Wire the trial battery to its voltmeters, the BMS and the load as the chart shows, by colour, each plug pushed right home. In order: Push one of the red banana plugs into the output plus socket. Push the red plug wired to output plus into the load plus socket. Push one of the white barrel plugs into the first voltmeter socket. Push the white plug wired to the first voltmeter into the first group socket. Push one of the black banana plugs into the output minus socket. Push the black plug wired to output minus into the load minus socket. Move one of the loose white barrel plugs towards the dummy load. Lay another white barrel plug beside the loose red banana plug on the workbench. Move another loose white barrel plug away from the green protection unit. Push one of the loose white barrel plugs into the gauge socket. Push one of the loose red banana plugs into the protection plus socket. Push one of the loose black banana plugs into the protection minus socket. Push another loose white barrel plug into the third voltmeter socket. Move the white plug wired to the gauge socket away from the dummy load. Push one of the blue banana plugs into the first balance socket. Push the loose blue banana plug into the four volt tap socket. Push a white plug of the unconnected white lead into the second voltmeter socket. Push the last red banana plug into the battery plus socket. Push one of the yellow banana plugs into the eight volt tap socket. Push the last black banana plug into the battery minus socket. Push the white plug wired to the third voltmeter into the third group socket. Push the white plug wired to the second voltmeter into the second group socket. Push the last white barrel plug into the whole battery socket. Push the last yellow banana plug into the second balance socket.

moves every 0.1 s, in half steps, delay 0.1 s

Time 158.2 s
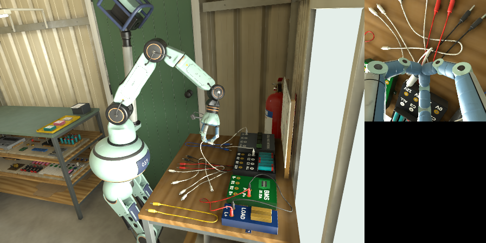C523 R518645520475591468537539584001t500486633i505500635m495501634e466532543

R544500522499442525500
R544502522500442527500
R545502524498442528500
R545502524496444530500
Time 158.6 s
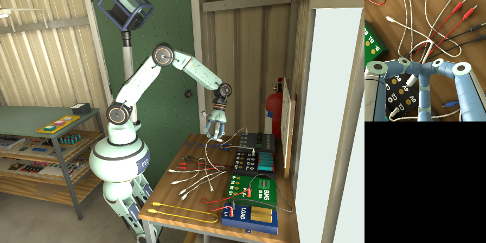C523 R529644525474585455482542589001t500485633i505500635m495501634e475541550

R547504526497444532500
R549506525495446533500
R549506525496446535500
R552508526494446537500
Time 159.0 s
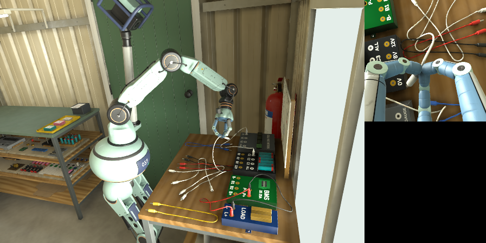C523 R538645530475578443443536574001t500485633i505500635m495501634e481548555

R556512527492448538500
R558516527492450538500
R557520525492454538500
R554524522491462534500
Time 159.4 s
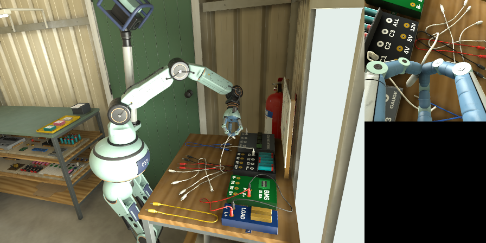C523 R550647535479568430411516543001t500485633i505500635m495501634e489561563

R549528517494474523500
R541530511498486507500
R526526505
R515520500
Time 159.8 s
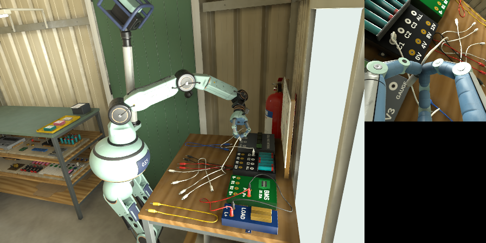C523 R562653539483562423403501523001t500485633i505500635m495501634e496580568

R506510498
R502504499499498498500
hold
hold
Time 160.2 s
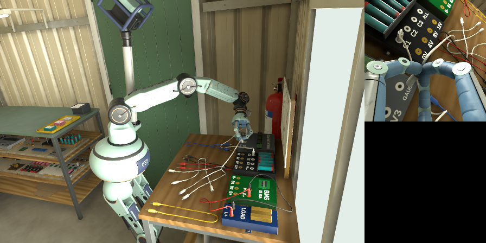C523 R563655539484562423403502523001t500485633i505500635m495501634e496581568

hold
R511512501
R519522501
R515522500
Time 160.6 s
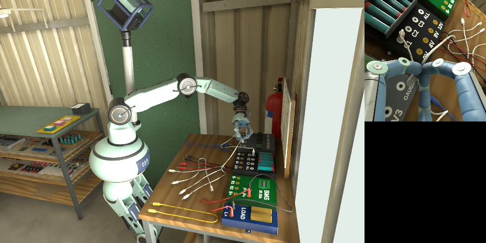C523 R564657539484562423403503523001t500485633i505500635m495501634e497586568

R504516501
R498512501
R498510501
R498510501
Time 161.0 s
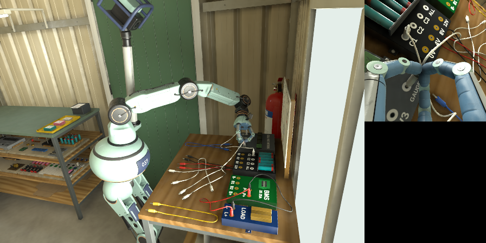C523 R565660539484562423403503523001t500485633i505500635m495501634e497588568

R498508501
R502504506
R506500513502500501500
R507498517512500499500
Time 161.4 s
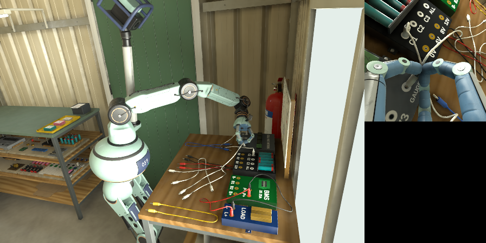C523 R565661540484562423403503523001t500485633i506500635m495501634e498589569

R508498519524500495500
R505500517532500495500t500505497i488498492m509496493
R505504515536500494500i488497492m510495493
R503506512538500493500t500506496i487497491m511494492
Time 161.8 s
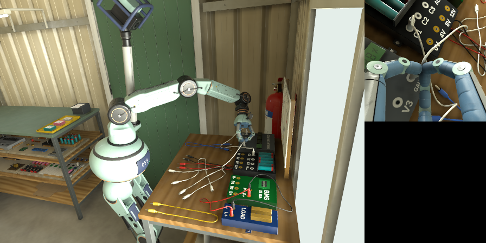C523 R567660543486575436403502523001t500486633i506499635m496502634e496580565

R502508508538500493500m511494491
R501510502538500493500m509494493
R499512498538500493500t500503499i490499495m506495495
R499510498538500493500
